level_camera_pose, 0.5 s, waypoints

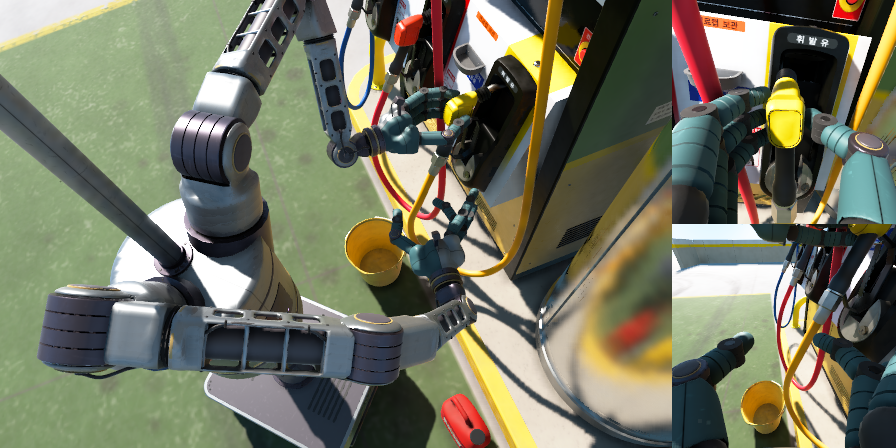R 47 1251 703, -21 14 97, 98 0 21, 94, tips 0 -63 232, 37 164 206, 0 59 234, -37 164 206. L 170 1079 918, 93 9 35, 36 -12 -93, 48, tips 0 41 231, 37 -31 234, 0 -35 234, -37 -27 234. Camera 2184, -14 87 47, 99 16 0
R512813426479514597598500521094t500500500i500500500m500500500r500500500 L542770480593509535536488407048t500500500i500500500m500500500r500500500

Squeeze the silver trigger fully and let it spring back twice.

R511813426479514597598500521093 L524764473593507535536488408033t500478493i500512496m500512497r500512496
